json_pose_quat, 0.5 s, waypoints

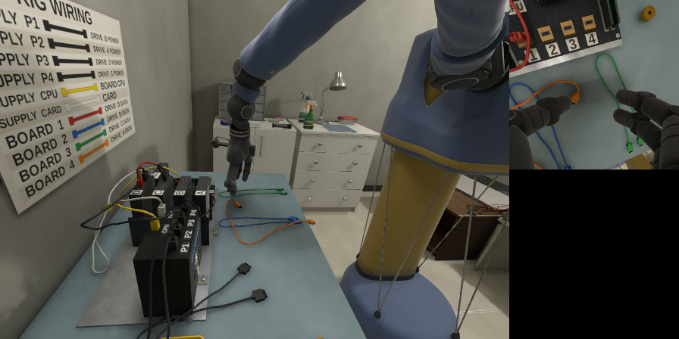R 109 -890 872, -18 0 -98, -94 30 17, 59, tips 0 -42 169, 15 39 169, -15 39 168. Base. Camera 787 -902 1231, -91 9 -41, 7 100 7
{"arm": {"position": [0.109, -0.890, 0.872], "rotation": [0.075, 0.589, -0.803, -0.054], "gripper": 0.059, "thumb": [0.000, -0.042, 0.169], "index": [0.015, 0.039, 0.169], "middle": [-0.015, 0.039, 0.168]}, "base": [0.000, 0.000, 0.000]}

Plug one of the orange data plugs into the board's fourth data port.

{"arm": {"position": [0.128, -0.892, 0.849], "rotation": [0.084, 0.442, -0.893, 0.017], "gripper": 0.032, "thumb": [0.000, -0.030, 0.158], "index": [0.015, 0.023, 0.160], "middle": [-0.015, 0.023, 0.160]}}
